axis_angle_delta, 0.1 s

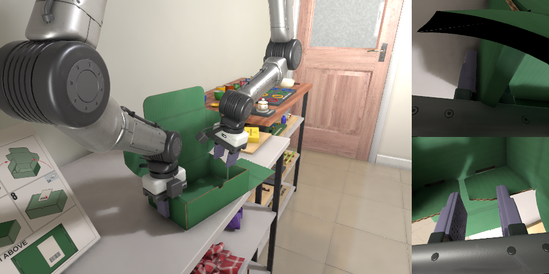R 55 -55 78, 21 -2 -98, 97 -11 21, 39. L 67 178 24, 0 -1 -100, -11 -99 1, 13. Base. Camera -389 576 457, 59 -72 -37, -78 -63 -1

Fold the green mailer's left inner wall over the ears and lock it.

right position: 0.0 -0.3 -0.7; rotation: -0.70 0.71 0.00 0.6; gripper: 4.0
left position: 0.0 0.1 -0.2; rotation: 0.65 0.76 0.00 0.5; gripper: 3.0
base: 0.0 0.0 0.0
